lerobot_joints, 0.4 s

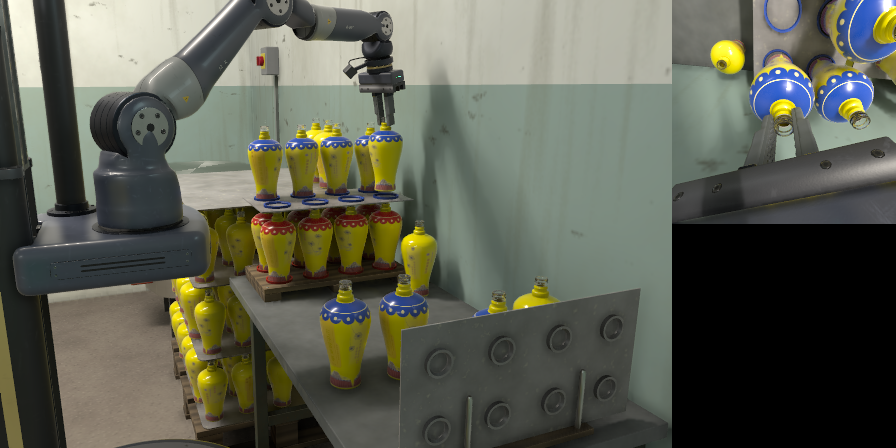R joints -24 57 32 0 80 1, 670 275 417, 18 8 -98, -40 92 0, 20. Torso joints 472. Base. Camera 25 -1059 504, 35 91 -23, 93 -36 -1
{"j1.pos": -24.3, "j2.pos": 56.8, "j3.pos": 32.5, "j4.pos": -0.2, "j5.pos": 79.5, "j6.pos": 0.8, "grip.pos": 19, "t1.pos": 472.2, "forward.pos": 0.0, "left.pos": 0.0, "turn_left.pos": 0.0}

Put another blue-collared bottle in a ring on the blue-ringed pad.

{"j1.pos": -24.1, "j2.pos": 56.6, "j3.pos": 32.8, "j4.pos": -0.2, "j5.pos": 79.4, "j6.pos": 0.7, "grip.pos": 0, "t1.pos": 472.3, "forward.pos": 0.0, "left.pos": 0.1, "turn_left.pos": 0.0}
